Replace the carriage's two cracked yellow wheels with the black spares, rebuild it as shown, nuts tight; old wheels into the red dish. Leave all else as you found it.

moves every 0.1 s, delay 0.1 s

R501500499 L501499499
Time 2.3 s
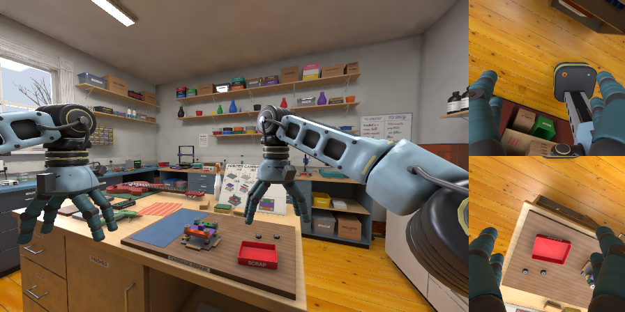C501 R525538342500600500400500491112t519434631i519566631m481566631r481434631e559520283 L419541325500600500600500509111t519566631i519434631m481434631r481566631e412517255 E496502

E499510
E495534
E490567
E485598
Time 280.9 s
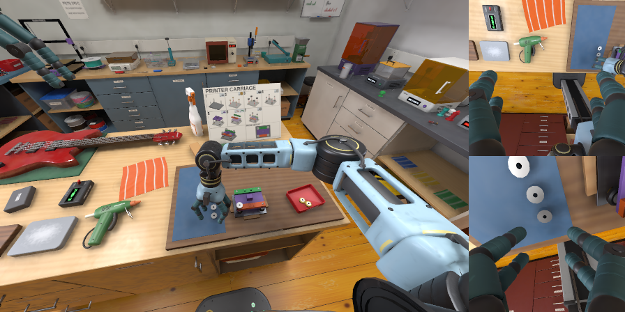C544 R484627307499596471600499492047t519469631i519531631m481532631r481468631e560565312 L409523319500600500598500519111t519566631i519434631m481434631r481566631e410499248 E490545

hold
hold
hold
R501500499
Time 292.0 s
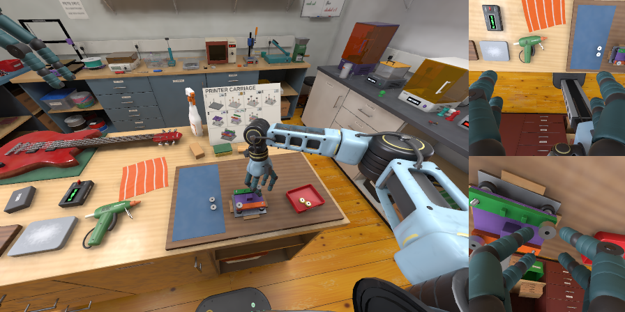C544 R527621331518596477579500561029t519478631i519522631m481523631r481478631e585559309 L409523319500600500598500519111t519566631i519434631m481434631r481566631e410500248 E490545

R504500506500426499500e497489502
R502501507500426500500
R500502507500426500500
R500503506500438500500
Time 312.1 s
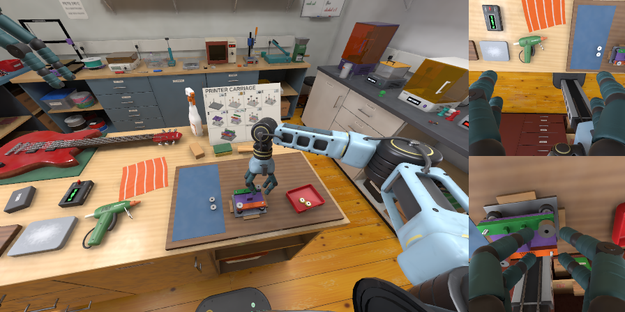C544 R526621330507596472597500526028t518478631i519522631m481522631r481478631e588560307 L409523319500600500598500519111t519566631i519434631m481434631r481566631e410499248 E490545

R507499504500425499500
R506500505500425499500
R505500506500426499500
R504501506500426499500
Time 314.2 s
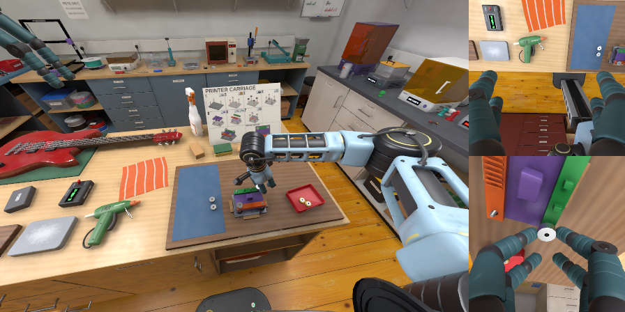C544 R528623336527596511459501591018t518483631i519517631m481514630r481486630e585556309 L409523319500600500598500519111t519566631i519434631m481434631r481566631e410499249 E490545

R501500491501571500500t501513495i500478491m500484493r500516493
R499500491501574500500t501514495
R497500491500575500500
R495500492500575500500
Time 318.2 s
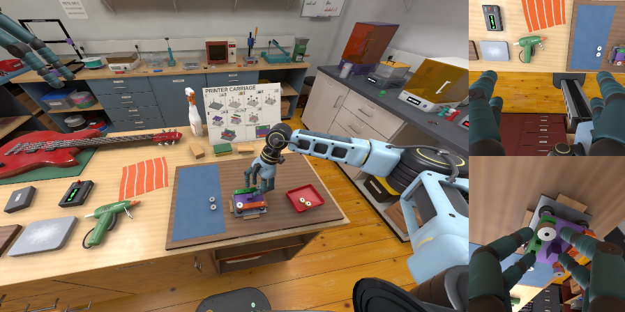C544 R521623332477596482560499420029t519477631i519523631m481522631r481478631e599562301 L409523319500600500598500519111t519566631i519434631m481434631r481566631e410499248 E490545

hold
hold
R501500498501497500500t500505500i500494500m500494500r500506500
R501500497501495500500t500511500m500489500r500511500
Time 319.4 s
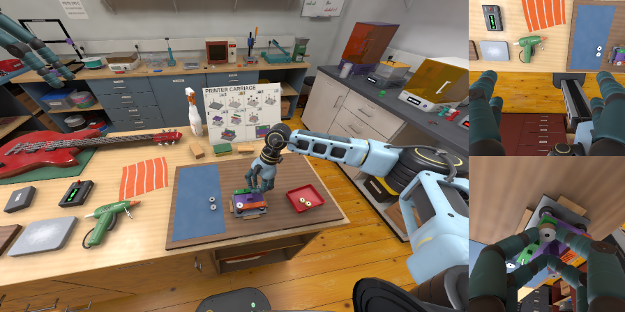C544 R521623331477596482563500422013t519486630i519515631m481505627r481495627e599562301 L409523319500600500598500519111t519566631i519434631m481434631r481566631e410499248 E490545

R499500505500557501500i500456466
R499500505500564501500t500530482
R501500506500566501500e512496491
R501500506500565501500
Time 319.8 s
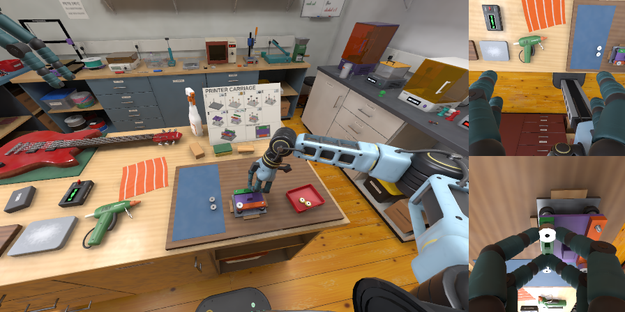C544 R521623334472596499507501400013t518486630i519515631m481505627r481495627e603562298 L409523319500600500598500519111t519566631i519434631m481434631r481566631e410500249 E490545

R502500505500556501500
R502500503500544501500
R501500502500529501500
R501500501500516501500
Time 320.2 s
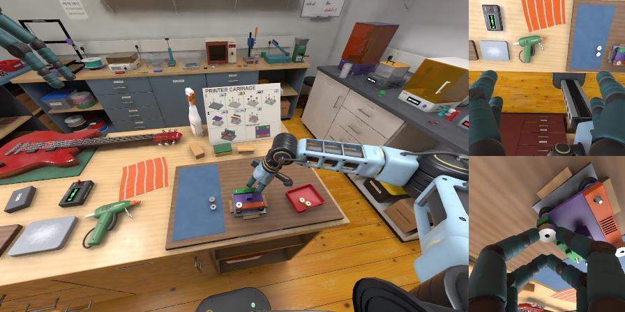C544 R521623336475596515449500414013t518486630i519515631m481505627r481495627e604561297 L409523319500600500598500519111t519566631i519434631m481434631r481566631e409500249 E490545

R500500499501500500500
R499499498501489500500
R499499498500488500500
R499499499500492500500
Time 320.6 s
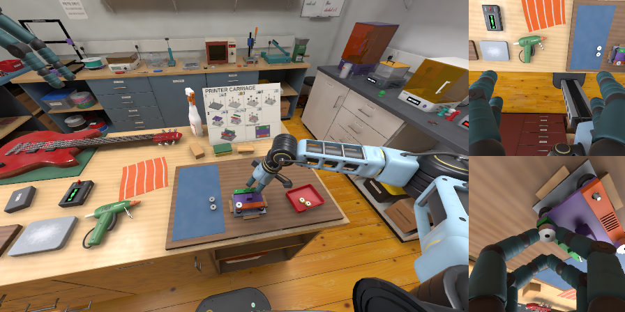C544 R521623336475596515450500413013t517486630i519515631m481505627r481495627e605561297 L409523319500600500598500519111t519566631i519434631m481434631r481566631e409500249 E490545

hold
hold
hold
hold
Rt501516493i499474487m500481489r500519489
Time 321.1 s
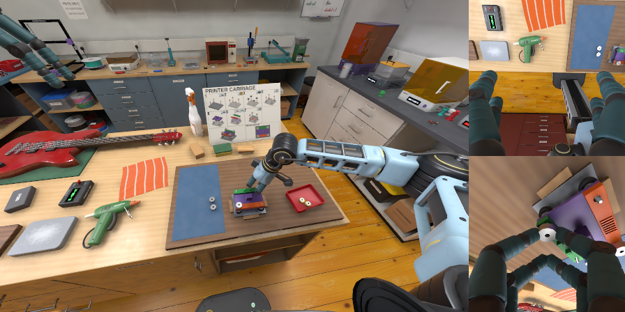C544 R521623336474596514453500412014t518486630i519516631m481505627r481495627e604561297 L409523319500600500598500519111t519566631i519434631m481434631r481566631e409500249 E490545

R500497499t499500500i500499500m500501500r500501500
R500491499t500498500i500502500m500502500r500498500
R498485499500499500500t500496500i500504500m500504500r500496500
R491481495500488500500t501490500i500509499m500512501r500487501
R482481490500474500500t501485500i500515499m500521502r500479502
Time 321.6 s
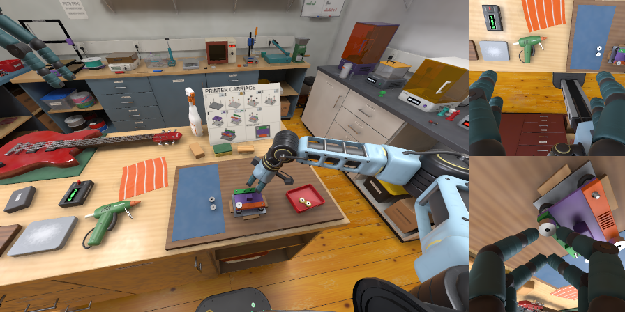C544 R521620336474596514454500411021t518482631i519519631m481509628r481492628e605561297 L409523319500600500598500519111t519566631i519434631m481434631r481566631e409500249 E490545

R467486483500457500500i500512500m500520503r500480503
R453491477500443500500i500507500m500514502r500486502e463500526
R444495473500433500500t500498500e450501531
R440497471500428500500r500496500e441503531
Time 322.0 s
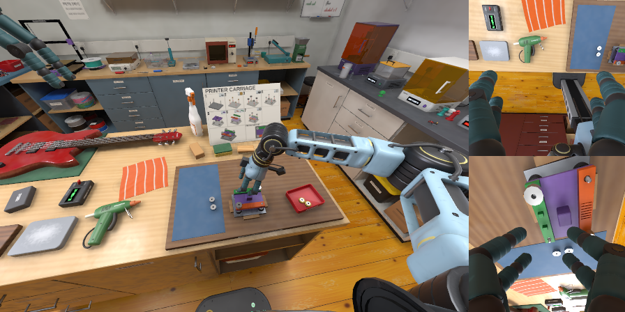C544 R509616330471596499502500400047t519469631i519532631m481529631r481471631e598560302 L409523319500600500598500519111t519566631i519434631m481434631r481566631e409500249 E490545

R439499470500425501500m500502500r500498500e430504529
R441502470500424501500
R449515473500425501500
R460528478501428501500
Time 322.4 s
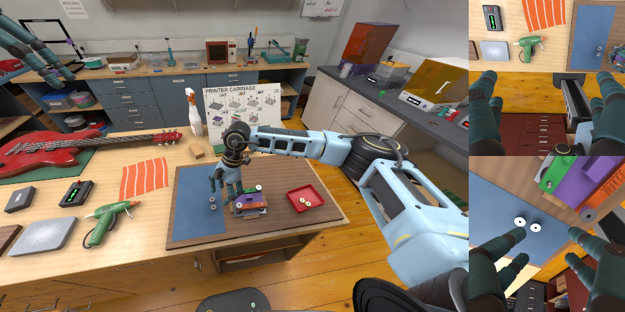C544 R489617319484596476583499444047t519468631i519532631m481532631r481469631e571562312 L409523319500600500598500519111t519566631i519434631m481434631r481566631e410500248 E490545

R475539485500434501500
R489541491501444501500
R498532495501462501500
R501520498501480501500
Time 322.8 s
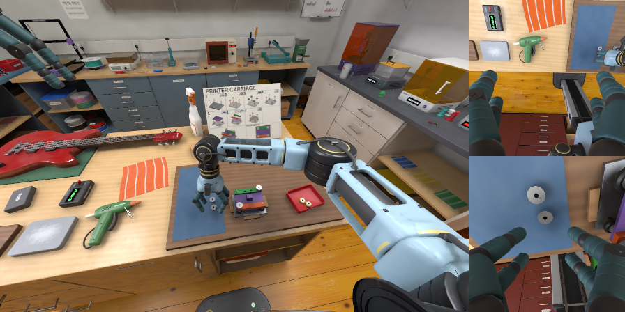C544 R483630315502596471600500506047t519468631i519532631m481532631r481469631e555567312 L409523319500600500598500519111t519566631i519434631m481434631r481566631e410499248 E490545

hold
hold
R501501499
hold
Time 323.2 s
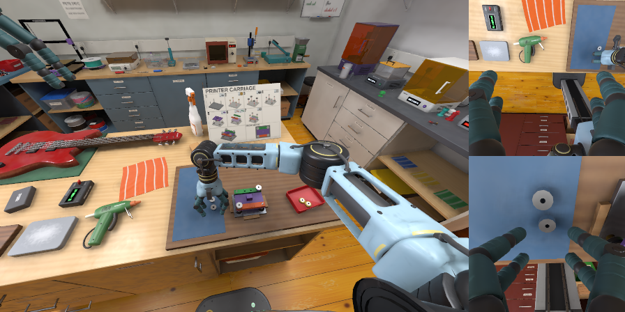C544 R483632315504596471599500513047t519468631i519532631m481532631r481469631e554568312 L409523319500600500598500519111t519566631i519434631m481434631r481566631e410500248 E490545

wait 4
R503499499
hold
hold
hold
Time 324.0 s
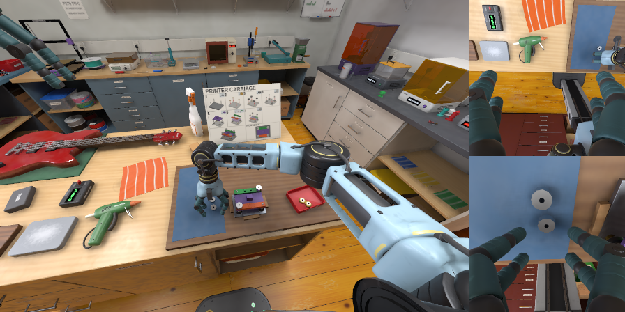C544 R483632315504596471599500513047t519468631i519532631m481532631r481469631e554568312 L409523319500600500598500519111t519566631i519434631m481434631r481566631e410500248 E490545

hold
R501507500500499500500t500511500i500488500m500488500r500511500
R501512501r500512500
R501512500t500511500i500488500m500488500r500512500
R501508500500499500500t500510500i500489500m500489500r500511500
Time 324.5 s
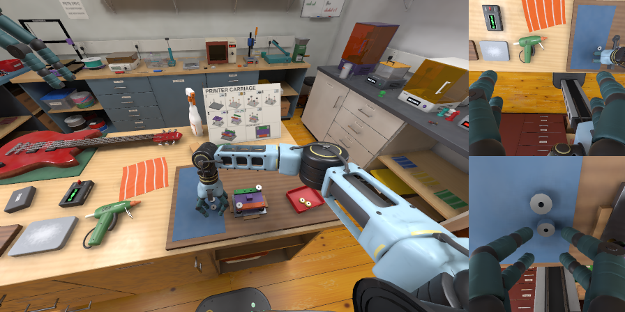C544 R483634315504596471599500514029t519478631i519523631m481522631r481478631e554568311 L409523319500600500598500519111t519566631i519434631m481434631r481566631e410500248 E490545

Rt500503500i500495499m500495499r500504499
Rt500503500i500496500m500496500r500503500
Ri500497499m500498499r500502499
Rt500505499i500492498m500493498r500507498
Rt500508497i500487495m500489496r500512496
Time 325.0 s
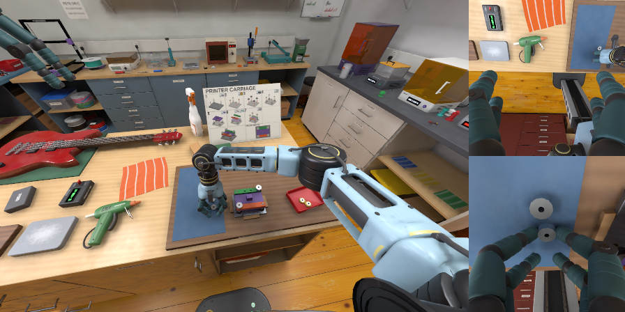C544 R483636315504596471599500514018t519483631i519517631m481515631r481484631e553569311 L409523319500600500598500519111t519566631i519434631m481434631r481566631e410500248 E490545

Rt500508497m500490496
Rt500509497i500486495m500493497r500508497
R501499499
R501496499
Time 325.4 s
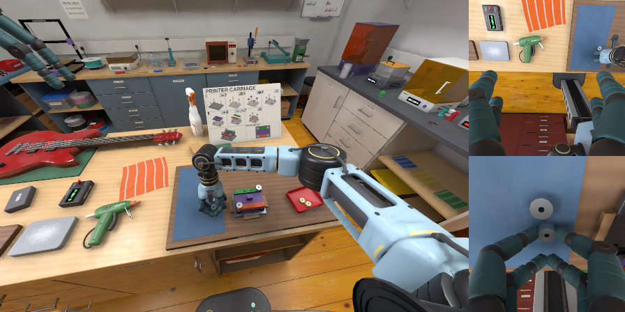C544 R483636315504596471599500514015t519484631i519516631m481507628r481494628e554569311 L409523319500600500598500519111t519566631i519434631m481434631r481566631e410500248 E490545

R502491499500496500500
R504481500500478500500
R507472501500456500500
R509465504500440500500
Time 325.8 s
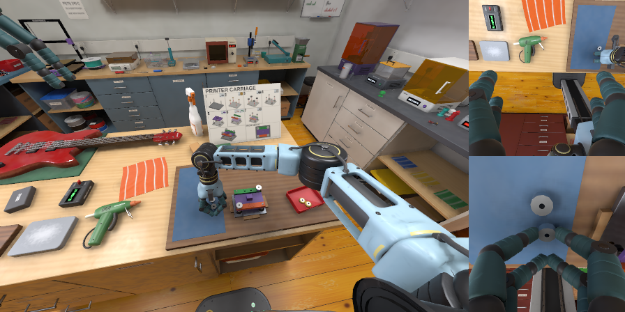C544 R483633315506596472598500521015t519485631i519516631m481507628r481494628e553568311 L409523319500600500598500519111t519566631i519434631m481434631r481566631e410500248 E490545

R511462506500432500500
R514462509500428499500
R517464513500427499500
R522469517500427499500
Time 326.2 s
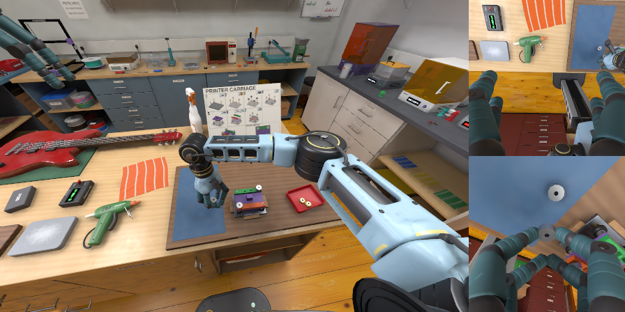C544 R488620318524596486551500586015t519485631i519516631m481507628r481494628e550558312 L409523319500600500598500519111t519566631i519434631m481434631r481566631e410500248 E490545

R525475521500427499500
R529484523500427499500
R530491525500427499500
R530497525500427499500
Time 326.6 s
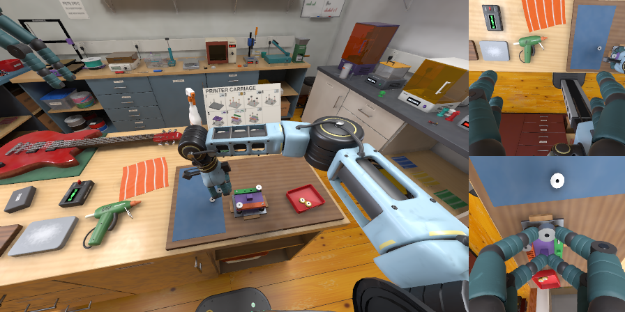C544 R495613326527596509471499596015t519485631i519516631m481507628r481494628e558551314 L409523319500600500598500519111t519566631i519434631m481434631r481566631e410500248 E490545

R528501524500428499500
R524507520500432498500
R518511516500439499500
R512512509500458499500
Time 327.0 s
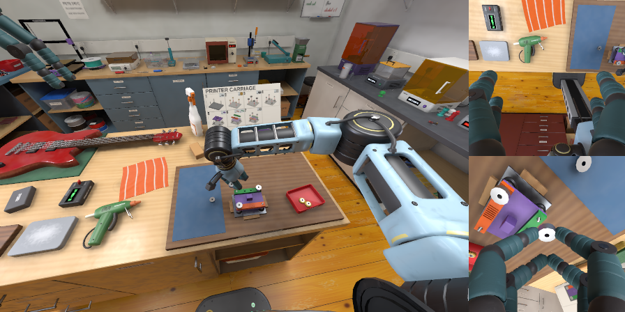C544 R503613334515596525416499553015t519485631i519516631m481507628r481494628e570549313 L409523319500600500598500519111t519566631i519434631m481434631r481566631e410500248 E490545

R506510504500477499500
hold
R501503499
hold
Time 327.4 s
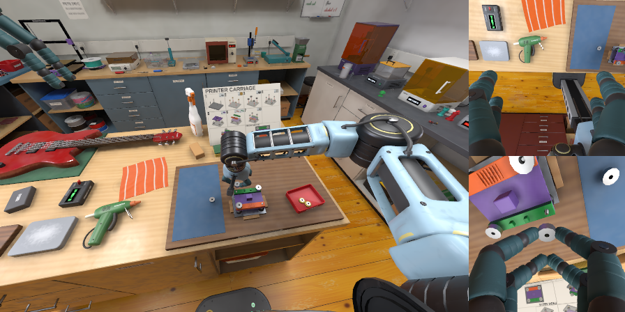C544 R505617337506596529402501519015t519485631i519516631m481507628r481494628e576550312 L409523319500600500598500519111t519566631i519434631m481434631r481566631e409500248 E490545

hold
R501500499500500501500
hold
hold
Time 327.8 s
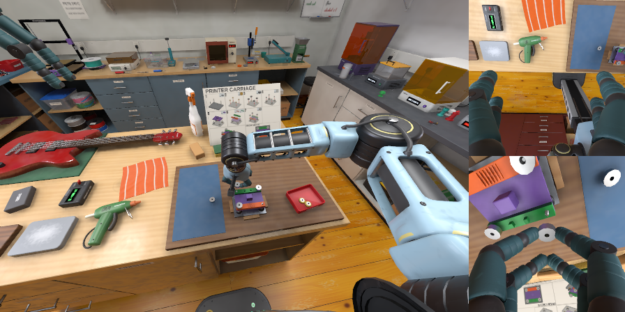C544 R505617336506596529402500519015t519485631i519516631m481507628r481494628e577550312 L409523319500600500598500519111t519566631i519434631m481434631r481566631e410500248 E490545

R500499499
hold
hold
R500499499
R500499499
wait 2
R500503495
R500507491
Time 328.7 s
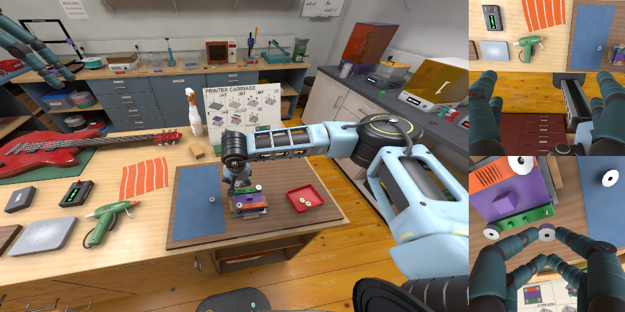C544 R505617336506596529402500519015t519485631i519516631m481507628r481494628e577550312 L409523319500600500598500519111t519566631i519434631m481434631r481566631e410500248 E490545

R500509491
R500509495
R500508498
R501507499
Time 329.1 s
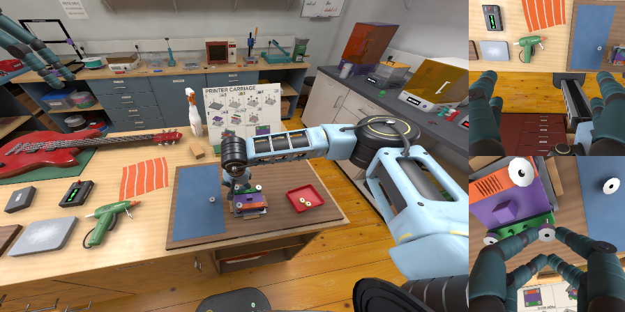C544 R505620334506596529402500519015t519485631i519516631m481507628r481494628e576552312 L409523319500600500598500519111t519566631i519434631m481434631r481566631e410500248 E490545

R501506499
R501505499
hold
hold
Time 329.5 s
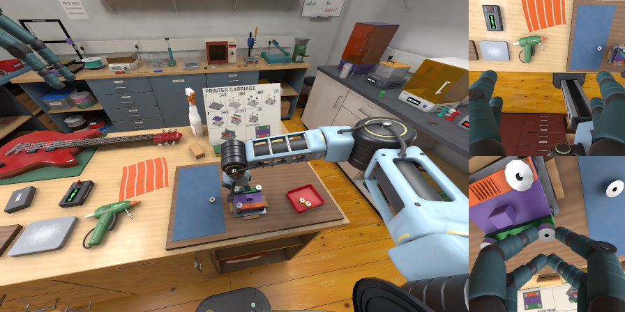C544 R505622334506596529402500519015t519484631i519516631m481507628r481494628e576553312 L409523319500600500598500519111t519566631i519434631m481434631r481566631e410500248 E490545

hold
hold
R503500498500524500500t500513495i500481492m500491496r500509496
R505500497501548500500t500514494i500479491m500489495r500511495
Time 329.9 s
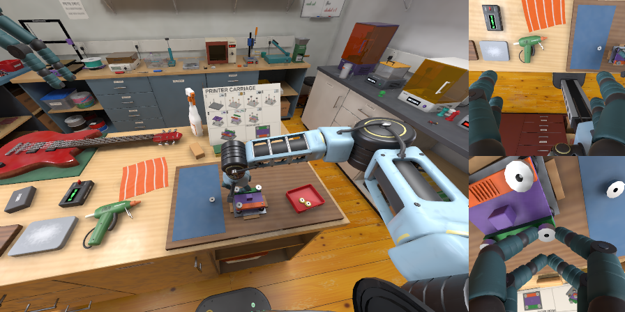C544 R505622334507596528403500524015t519484631i519516631m481506628r481494628e575553312 L409523319500600500598500519111t519566631i519434631m481434631r481566631e409500249 E490545

R506500495501565500500
R506500494501572500500
R505499493500574500500
R504500492500575500500
